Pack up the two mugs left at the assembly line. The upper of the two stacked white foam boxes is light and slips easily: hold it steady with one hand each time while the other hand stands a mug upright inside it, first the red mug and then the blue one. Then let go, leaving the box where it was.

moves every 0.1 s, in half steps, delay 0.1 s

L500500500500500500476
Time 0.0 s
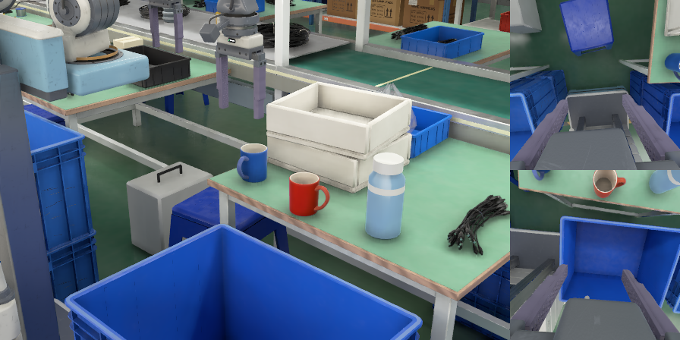C524 R495597539500600500573500432080e451477558 L445596663500600500573500432080e393483647

R502502502 L511502494500502500500
R507508507 L529506485500504498500
R514516513500502500500 L552510473501514494500
R523524520500506500500 L571514464500526488500
R530532528500512500500 L580516461501538484500
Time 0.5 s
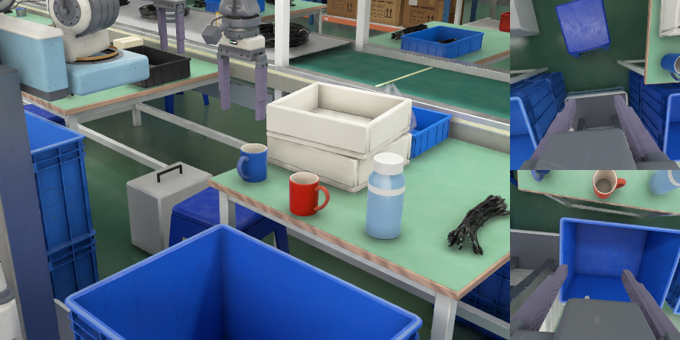C524 R496599541500600500572500431080e453478558 L451597659502600500569499428056e397485646

R536538535500518500500 L580516459501546482500
R540544538500524500500 L578514461502548480500
R542546540500528500500 L576512461502548480500
R544546540500528500500 L576514461502548480500
R542546540500528498500 L576514463502548480500
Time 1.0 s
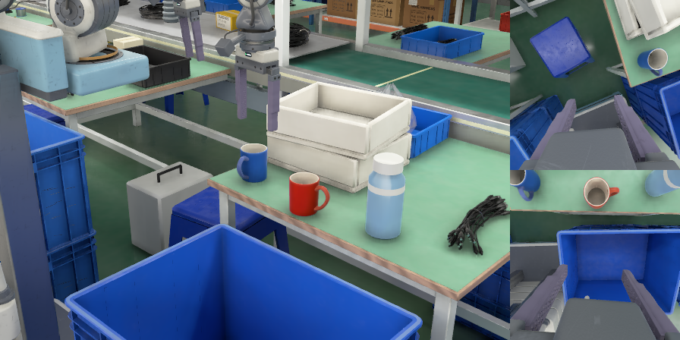C524 R505608548499600500560500420080e463484559 L468601651516599498540492409056e403489643

R542546540500528498500 L574514462502548480500
R542548540500530498500 L574512460502550480500
R542548538500530500500 L574514460502550480500
R540548538500530500500 L574514460502550480500
R540548538500528500500 L574516460502548478500
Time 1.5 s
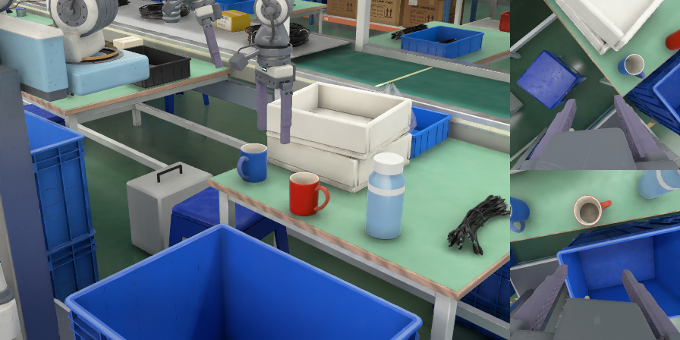C524 R512616555500600500545500411080e473491562 L481603644526596493510490401056e409494642

R540550538500528500500 L572516460502548478500
R540550538500528500500 L572516460502548478500
R540552538500528498500 L572516460502548480500
R538552537500528498500 L570518460502548480500
R536554535500530498500 L570518460502550480500
